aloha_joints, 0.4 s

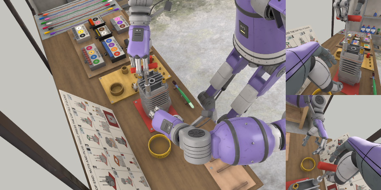R joints 137 28 -107 102 97 -45 24, 496 43 335, 1 3 -100, 60 80 3, 27, tips 15 26 124, 24 68 125, 6 68 125, -10 40 66. L joints 77 54 -55 81 123 -71 -27, 488 178 214, -40 -48 -78, -64 76 -13, 49, tips 15 -15 124, 24 -78 126, 6 -79 125, -10 -41 66. Torso joints 467. Base. Camera 678 537 891, -18 -57 -80, -89 43 -11
[1.343, 0.944, -0.954, 1.417, 2.152, -1.236, -0.474, 0.51, 0.015, -0.015, 0.124, 0.024, -0.078, 0.126, 0.006, -0.079, 0.125, -0.010, -0.041, 0.066, 2.392, 0.485, -1.861, 1.783, 1.692, -0.788, 0.411, 0.28, 0.015, 0.026, 0.124, 0.024, 0.068, 0.125, 0.006, 0.068, 0.125, -0.010, 0.040, 0.066, 0.467, 0.000, 0.000, 0.000]

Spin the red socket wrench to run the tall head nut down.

[1.341, 0.943, -0.954, 1.415, 2.152, -1.235, -0.476, 0.51, 0.015, -0.014, 0.124, 0.024, -0.078, 0.126, 0.006, -0.079, 0.126, -0.010, -0.041, 0.065, 2.253, 0.513, -1.721, 1.660, 1.950, -0.879, -0.175, 0.21, 0.015, 0.030, 0.123, 0.023, 0.066, 0.125, 0.006, 0.064, 0.125, -0.010, 0.040, 0.066, 0.467, 0.000, 0.000, 0.000]
